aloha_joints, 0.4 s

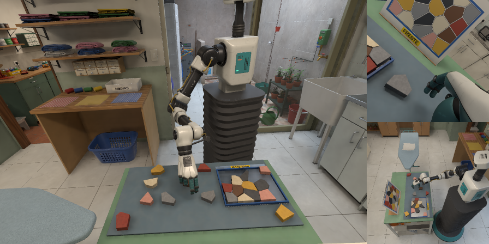R joints -4 36 102 27 -60 15, 437 -414 76, 0 1 -100, 99 -10 0, 54, tips 15 12 124, 24 81 125, 6 81 125, -10 40 66, -22 39 59. Torso joints 454. Base. Camera 922 -536 674, -85 18 -49, 24 97 -6
[-0.070, 0.624, 1.782, 0.472, -1.044, 0.261, 0.56, 0.015, 0.012, 0.124, 0.024, 0.081, 0.125, 0.006, 0.081, 0.125, -0.010, 0.040, 0.066, -0.022, 0.039, 0.059, 0.454, 0.000, 0.000, 0.000]

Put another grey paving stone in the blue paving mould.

[-0.010, 0.700, 1.560, 0.364, -0.989, 0.572, 0.56, 0.015, 0.012, 0.124, 0.024, 0.081, 0.125, 0.006, 0.081, 0.125, -0.010, 0.040, 0.066, -0.021, 0.039, 0.060, 0.454, 0.000, 0.000, 0.000]
